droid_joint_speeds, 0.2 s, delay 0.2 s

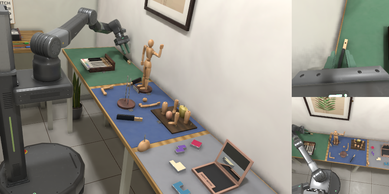R joints -42 86 21 -37 90 -54, 720 340 73, 23 -60 -76, -97 -23 -11, 28. Torso joints 521. Base. Camera -211 -1418 799, 48 73 -48, 86 -49 13

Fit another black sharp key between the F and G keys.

[0.00, 0.00, 0.01, 0.00, 0.00, 0.03, 0.75, 0.000, 0.000, 0.000, 0.00]
